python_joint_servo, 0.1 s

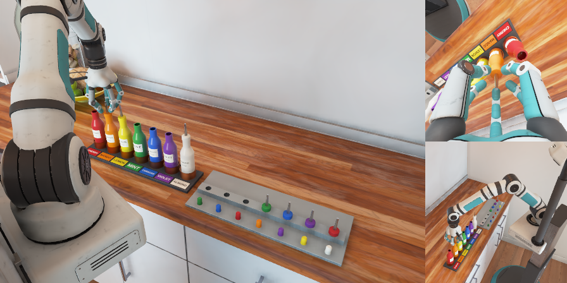R joints -56 42 82 0 56 37, 411 520 202, 0 0 -100, 95 32 0, 40, tips 0 -28 146, 27 -9 146, 16 23 146, -17 23 146, -27 -9 146. Torso joints 861. Base. Camera -40 -514 774, 56 60 -57, 73 -69 -1
arm.servo_j([-0.975, 0.734, 1.430, 0.003, 0.972, 0.649])
arm.gripper.move(0.040)
arm.move_thumb(0.000, -0.028, 0.146)
arm.move_index(0.027, -0.009, 0.146)
arm.move_middle(0.016, 0.023, 0.146)
arm.move_ring(-0.017, 0.023, 0.146)
arm.move_little(-0.027, -0.009, 0.146)
torso.move(0.861)
base.move(0.000, 0.000, 0.000)

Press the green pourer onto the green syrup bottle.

arm.servo_j([-0.958, 0.660, 1.442, 0.003, 1.036, 0.632])
arm.gripper.move(0.041)
arm.move_thumb(0.000, -0.029, 0.146)
arm.move_ring(-0.017, 0.024, 0.146)
